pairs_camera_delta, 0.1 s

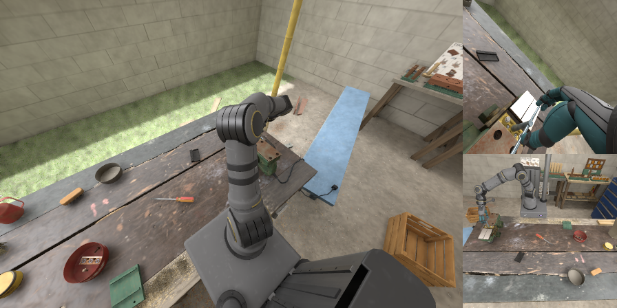R 125 -124 778, 2 63 77, -56 -63 54, 53, tips 13 6 104, 20 71 105, 5 72 105. Base. Head -38 52. Camera 1559, 0 -62 -78

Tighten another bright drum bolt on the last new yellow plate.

position x=+3 y=+2 z=-1 rotation rx=+0.0 ry=-27.0 rz=-31.5 grip=-1 thumb thumb_x=+0 thumb_y=+0 thumb_z=+0 index index_x=+0 index_y=+0 index_z=+0 middle middle_x=+0 middle_y=+0 middle_z=+0 | base forward=+0 left=+0 turn_left=+0.0 | head pan=+0.1 tilt=+0.0
